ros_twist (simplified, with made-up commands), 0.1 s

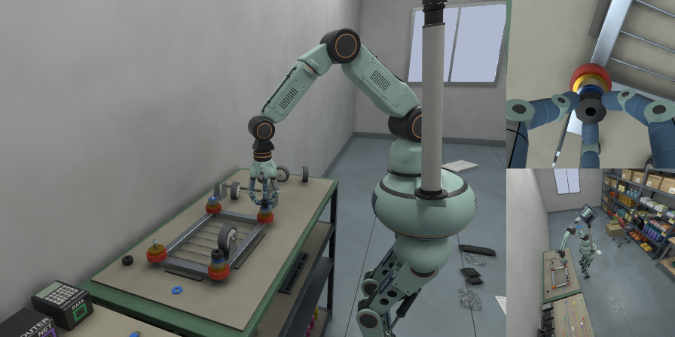R 421 295 106, -1 0 -100, 98 -22 -1, 26, tips 0 -21 146, 18 11 146, -18 10 146. Base. Camera 18 1272 607, 39 -86 -34, -92 -40 -4

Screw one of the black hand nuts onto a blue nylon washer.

twist: {linear: {x: 0.000, y: 0.000, z: 0.000}, angular: {x: 0.01, y: 0.00, z: -1.92}}
gripper: {position: 0.011}
thumb: {thumb_x: 0.000, thumb_y: 0.000, thumb_z: 0.000}
index: {index_x: 0.000, index_y: 0.000, index_z: 0.000}
middle: {middle_x: 0.000, middle_y: 0.000, middle_z: 0.000}
cmd_vel: {linear: {x: 0.000, y: 0.000}, angular: {z: 0.00}}
